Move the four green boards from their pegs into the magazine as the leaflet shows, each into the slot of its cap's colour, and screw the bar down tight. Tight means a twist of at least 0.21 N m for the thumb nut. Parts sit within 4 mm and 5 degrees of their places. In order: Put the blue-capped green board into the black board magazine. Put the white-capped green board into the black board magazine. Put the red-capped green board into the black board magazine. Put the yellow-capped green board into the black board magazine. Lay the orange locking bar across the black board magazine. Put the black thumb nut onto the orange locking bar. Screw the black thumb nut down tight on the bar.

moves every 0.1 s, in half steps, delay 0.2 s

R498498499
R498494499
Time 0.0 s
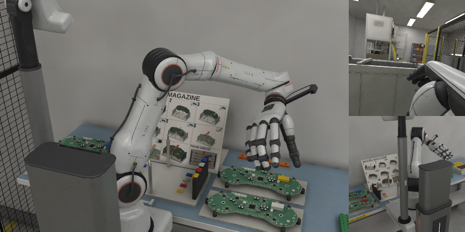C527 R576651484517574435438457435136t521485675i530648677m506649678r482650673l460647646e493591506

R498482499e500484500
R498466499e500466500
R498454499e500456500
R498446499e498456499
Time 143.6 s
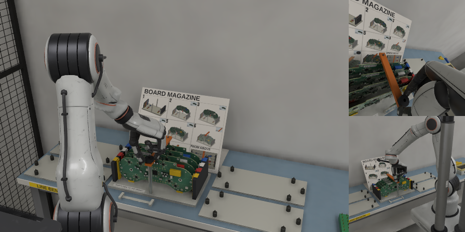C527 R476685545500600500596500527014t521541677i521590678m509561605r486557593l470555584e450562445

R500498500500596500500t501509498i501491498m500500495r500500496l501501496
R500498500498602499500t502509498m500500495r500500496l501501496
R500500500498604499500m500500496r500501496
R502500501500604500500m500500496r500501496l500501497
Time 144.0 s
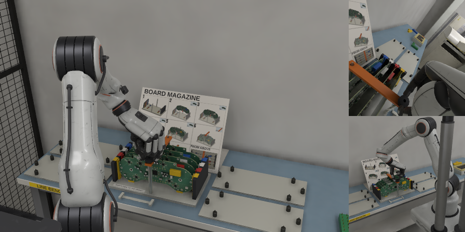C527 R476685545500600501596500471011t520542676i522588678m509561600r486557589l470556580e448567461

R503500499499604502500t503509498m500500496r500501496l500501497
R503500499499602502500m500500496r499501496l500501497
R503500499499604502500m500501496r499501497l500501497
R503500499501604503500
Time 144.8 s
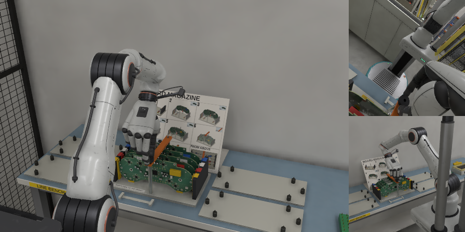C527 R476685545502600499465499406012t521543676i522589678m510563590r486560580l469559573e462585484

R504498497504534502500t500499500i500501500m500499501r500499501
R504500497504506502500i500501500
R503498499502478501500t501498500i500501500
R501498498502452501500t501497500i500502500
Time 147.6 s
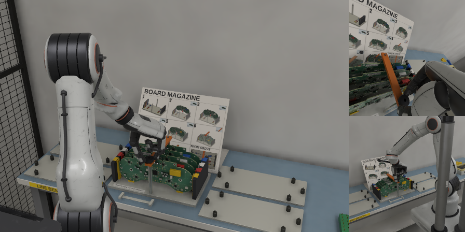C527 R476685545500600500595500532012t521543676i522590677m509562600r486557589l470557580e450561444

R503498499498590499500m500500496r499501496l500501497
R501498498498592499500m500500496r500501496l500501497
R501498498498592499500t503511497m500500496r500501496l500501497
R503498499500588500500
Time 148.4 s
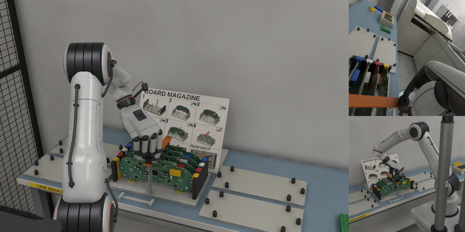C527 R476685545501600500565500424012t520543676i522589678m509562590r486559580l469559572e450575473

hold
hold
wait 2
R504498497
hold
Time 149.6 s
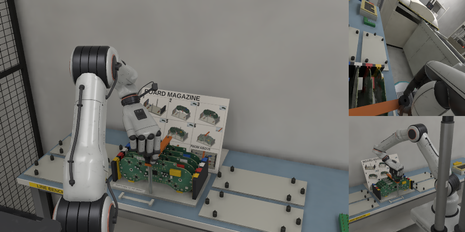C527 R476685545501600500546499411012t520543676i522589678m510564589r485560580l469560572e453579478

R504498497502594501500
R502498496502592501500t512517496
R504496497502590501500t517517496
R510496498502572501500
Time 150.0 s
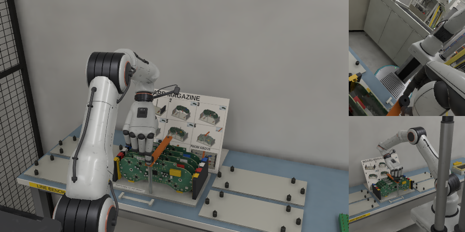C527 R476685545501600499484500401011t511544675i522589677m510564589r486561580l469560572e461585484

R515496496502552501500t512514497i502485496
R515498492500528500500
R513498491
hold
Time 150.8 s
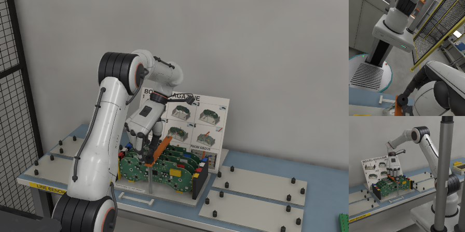C527 R475685546499600499433499426007t512548675i522588678m510564589r486561580l469560572e468584482

hold
R501498498500500500500
hold
hold
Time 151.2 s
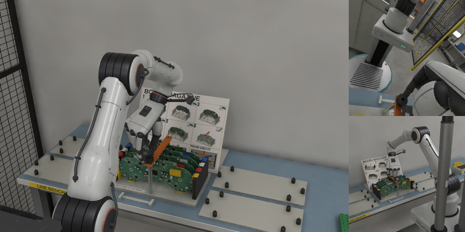C527 R475685546499600499433499426007t514547675i522587678m510564589r486561580l469560572e468584482

hold
hold
R501498498
Rt505515496r500501499l499500500
Rr501501499l498500500
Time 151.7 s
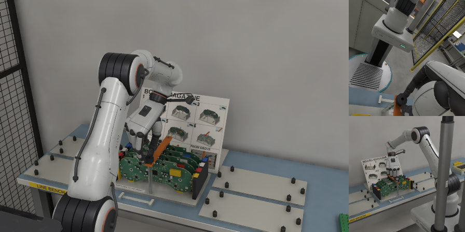C527 R474685546499600499433499425007t515547675i522587677m510564589r486561580l469560572e468585482

Rl500499500
Rt503513496i502487496l501500500
R508498493t502506499i501494499r499500500
R514498489501500498500t500499500i500501500l500501500
R515498487t501499500
Rt502498500i500500499
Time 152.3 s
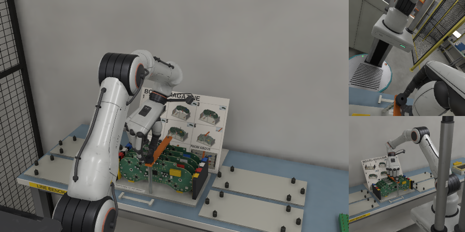C527 R474685546499600499433498426007t515547675i522587678m510564589r486562579l468560572e468585482

R506498496501488498500i500500499
R504498497501474498500t503498500i500501500
R501498498500452500500t505492501i500506500m500497505r500497504l500499502
R501498498500430500500t506491501i500507500m500499505r500498504l501498504
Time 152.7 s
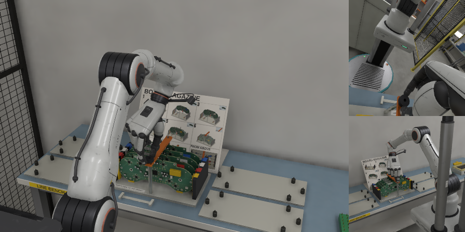C527 R476685545500600499434499425013t514543676i521591678m510564589r486562579l468560572e468584482

R498500499500414500500i500505500m499499510r500497509l502497508
R497500496498404499500t502499500i500501500m499500507r500499506l501498504
R499500497498400499500i500499500m500500503l502497505
R498498499499398497500m500500503r500500503l501498504
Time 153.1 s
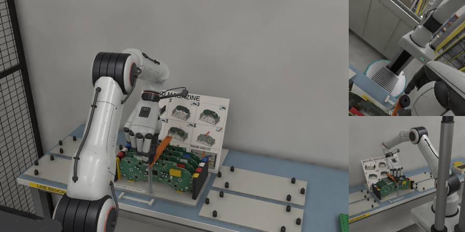C527 R477685545499600501479501402025t520535677i521599678m509562596r486559585l468558577e462584483

R498498499499400497500m500499505
R499496497499400497500r500500503l501500502
R499498497499398497500m500501503r500500503l501501502
R497498496499398497500r500499503
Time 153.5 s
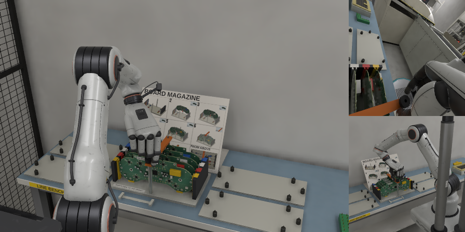C527 R477685545499600500552501414023t521535676i522599678m509561602r486558591l469555583e452578477

R497496496501406498500t500504500i500495500
R499496497500418500500
R500496496502438501500t500504500i500495500
R499498497502456501500t500504500i500495500
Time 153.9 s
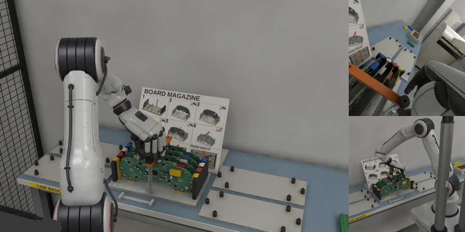C527 R476685545500600499593500464023t521536676i522598678m509562605r486557594l470556585e448568462

R497498496503476499500t500504500i500495500
Rt500498500i500495500
R502498496500498500500t500501499i500497499
R502500496500500500500t501512497i502487496m500500498r500500497l500500498
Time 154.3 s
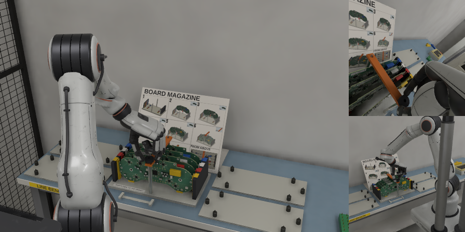C527 R476685545500600499600500507015t522541677i522591678m509562605r486557594l470556585e449564452

Rt501523494i503479493m500499495r500500496l500500496
Rt501524494i503478493m500500495r500500496l501500496
R501498498500518500500m500500495r500500496l501501496
R501498498500540500500i504478493m500500496r500500496l501501496
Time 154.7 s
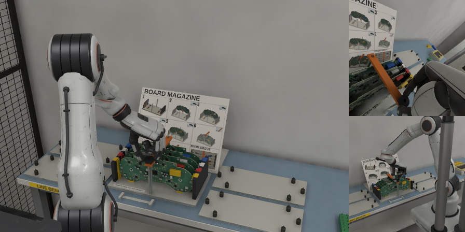C527 R476685545501600500600499508012t522542676i522589678m509562603r486557591l470556583e449564452

R501498498500552500500t502524493i504476492m500500496r500501496
R501498498500554500500t505526492i504474491m500500496r500501496l500501497
R501498498500538500500m500500496r500501496l500501497
Rm500500496r499501496l500501497
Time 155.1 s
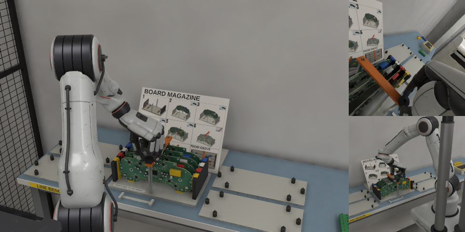C527 R476685545501600500598499483011t519543676i523589678m509562597r486557586l470557578e448566458

Rt507525492i504476491m500501496r499501497l500501497
Rt506518495i502483494m500501497r500501497
R502498496500502500500t506511497i501490497m500501497r500502498l500501498
R501498498500516500500i500489497m500501498
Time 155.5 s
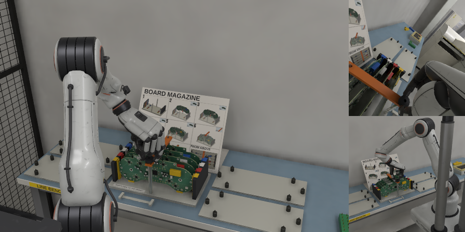C527 R476685545501600500594499466011t519543676i523588678m510562592r486558582l469558574e448569463

R501498498500534500500i501489497r499502499
R501498498500552500500
R501498498500564500500t503514497i502485496
R503500499500564500500t503517496i502483495m500500501r500501500
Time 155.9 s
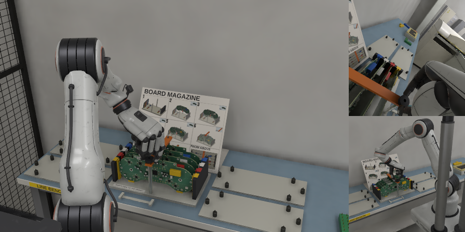C527 R476685545501600500589499455013t521542676i522589678m510564588r486560579l469559572e448570466

R503498499500554500500t504520494i503480493
R501498498499534502500t505522493i504477492
Rt505525492i504475491
Ri504474491
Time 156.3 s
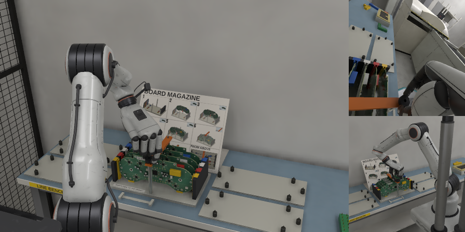C527 R476685545501600500561499421012t521543676i522589678m510564589r486561579l469559572e451577475

hold
hold
R502498496500516500500
R502498496501536498500
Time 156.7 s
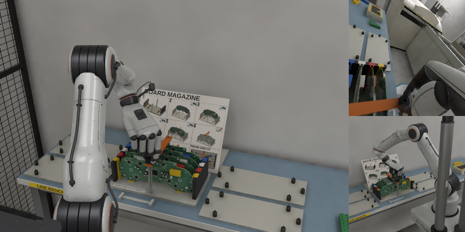C527 R476685545500600499556499417011t521544676i522589678m510564589r486561579l469559572e452578477

R503498499501552498500i504476491
R501498498502564501500t506523493i504477492
R502498496502564501500t506525492i504475491
R501498498502552501500t507525492
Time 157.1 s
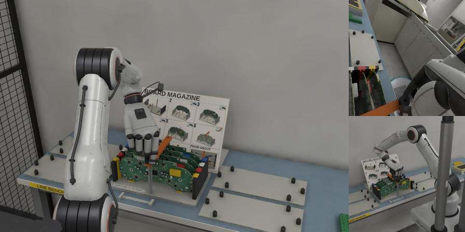C527 R476685545501600499530499404011t520544676i522589678m510564589r486561579l469559572e454580480

R501498498499534502500t509525492
R501498498499514502500i504476492
hold
hold
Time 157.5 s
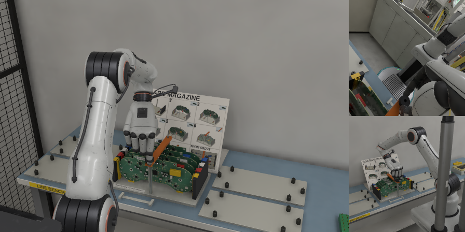C527 R476685545501600499498499400011t517544676i522588677m510564589r486561579l469559572e459584483

R501498498502518501500t512525492
R501498498502534501500
R501498498500546500500
R501498498500552500500
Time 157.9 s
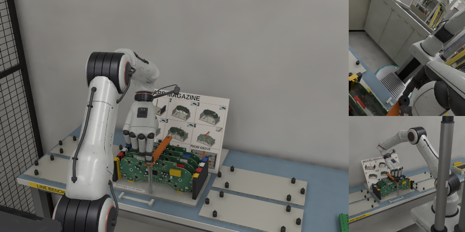C527 R476685545501600500489500401010t517544676i523588678m510564589r486561579l469559572e460584484

R503498499502548501500
R504498497502538501500
R501498498502522501500t514524492
R501498498
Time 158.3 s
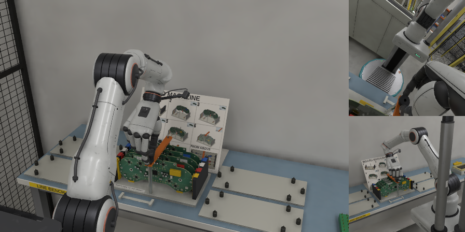C527 R476685545501600499457499410010t517545675i524588678m510564589r486561579l469559572e464585484

R501498498502504501500
hold
Rt514525492i502476492
hold
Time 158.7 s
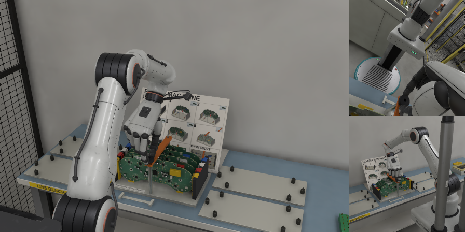C527 R476685545501600499452500412011t518544676i524588678m510564589r486561579l469559572e465585483

R501498498502512501500
R501498498502522501500
R503498499500524500500
R501498498500522500500
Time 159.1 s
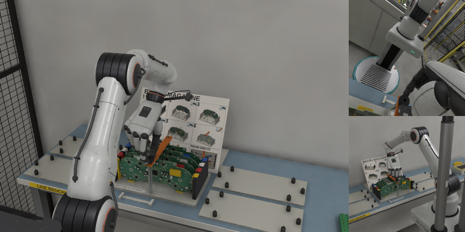C527 R476685545500600500447500415011t519544676i522589678m510564589r486561579l469559572e466585483

R501498498502516501500
Rt514525492i503476492
hold
hold
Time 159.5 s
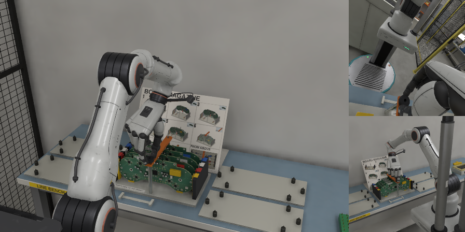C527 R476685545500600499437500422011t519544676i522589678m510564589r486561579l469559572e467584482

Rt508513497i501488497
Rt499500500i500499500
Rt500499500i500501500
Rt500499500i500501500
Rt501498500i500501500
Rt501497500i500502500
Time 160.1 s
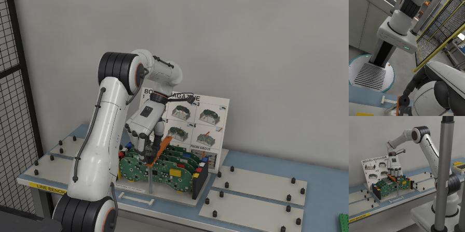C527 R476685545500600500437500422013t518543676i522591678m510564589r486561579l469559572e467584482

Rt501492500i499508499m500498504r500498505l501498505
Rt501493500i499509499m500498510l500498504
Rt501495501i499505500m499498511r500498509l501497508
Rm499500509r500498507l501499504
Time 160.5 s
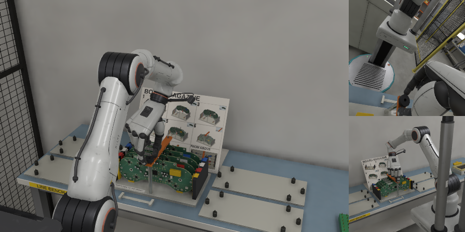C527 R476685545500600500437500423022t520536676i522597678m510562592r486559582l469558575e468584482

Rt501500500m500500503r500500505
Rt501500500m500500503r500500503l500500502
Rm500501503r500500503
R500500496i500499500l500500502
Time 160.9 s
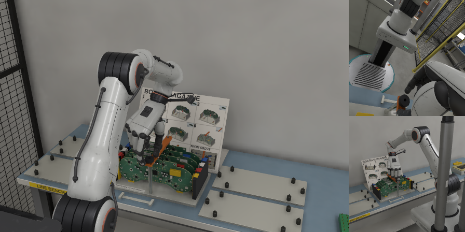C527 R476685545500600500436500423026t520534677i521601678m509561602r486558590l469556580e468584482

Rr500499502l501500502
Rl501500502
Rl501500502
hold
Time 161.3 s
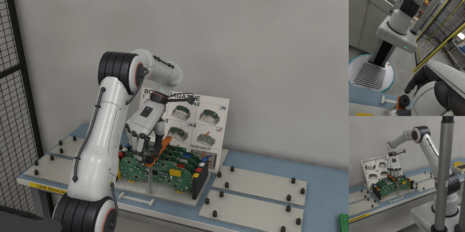C527 R476685545500600500436500423027t521533677i521600678m509562605r486557594l470556583e467584481

R499490497t501494500i500505500
R500470496t501487500i500510500
R498446490t501487500i500512500
R495428482t500493500l500499500
R490418471
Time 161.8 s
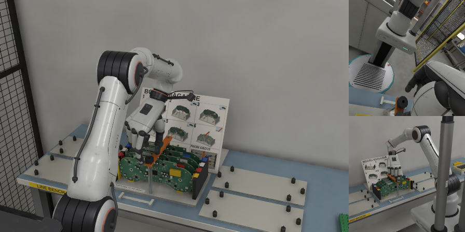C527 R476682545500600500437500423036t522527677i522605678m509562605r486557594l470556584e467583480

R485416457
R483418448
R482428445
R485446453
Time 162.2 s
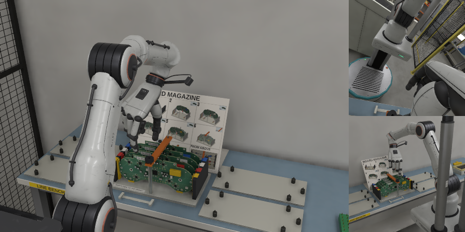C527 R474666539500600501437501423047t522520677i522613678m509562605r486557594l470555584e465575471

R488462465
R493478477
hold
R500498496
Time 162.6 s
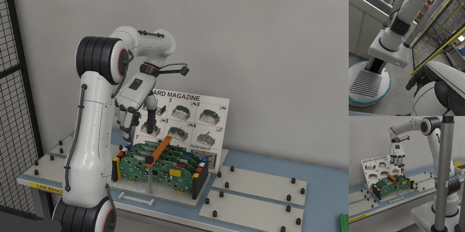C527 R470653529500600501437501423047t522520677i522613678m509562605r486557594l470555584e461568461

hold
hold
hold
hold
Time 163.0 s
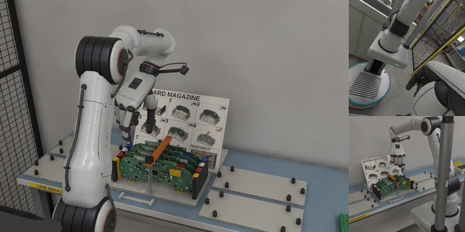C527 R470653528500600500436500423047t522520677i522613678m509562605r486557594l470555584e461568460

hold
hold
hold
hold
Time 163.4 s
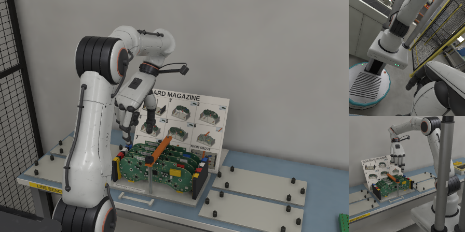C527 R470653528500600500436500423047t522520677i522613678m509562605r486557594l470555584e461568460

hold
hold
hold
hold
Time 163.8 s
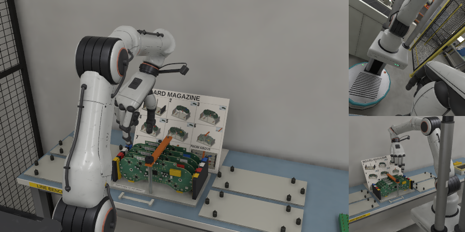C527 R470653528500600500436500423047t522520677i522613678m509562605r486557594l470555584e461568460

done
